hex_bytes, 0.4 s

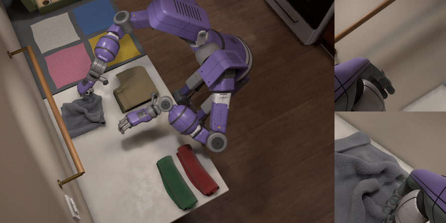R -433 1592 865, 0 100 -2, -89 0 -46, 1, tips 14 37 125, 21 53 125, 4 52 127, -13 47 122. L -199 1433 616, -54 81 -24, 72 59 37, 40, tips 15 -20 125, 21 -74 125, 4 -75 125, -13 -75 122. Base. Camera 2415, 0 90 44, 100 0 0

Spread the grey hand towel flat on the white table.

80E8086EB800800800FFF80080080080080080080080080080080080080080080080080080094F800800800800800800800800800800800800800800800
